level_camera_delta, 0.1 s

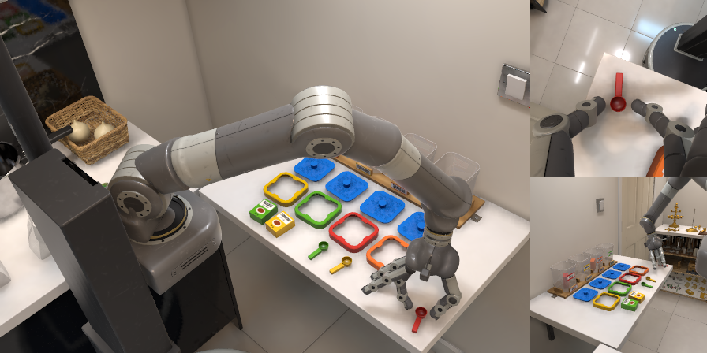R 233 1158 787, -17 94 -30, -88 -1 47, 39, tips 0 -32 176, 30 124 157, 0 30 178, -30 125 157. Camera 1193, -8 67 74, 99 11 0

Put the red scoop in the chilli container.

R500509501500500500499t500500500i500500501m500500500r500501500
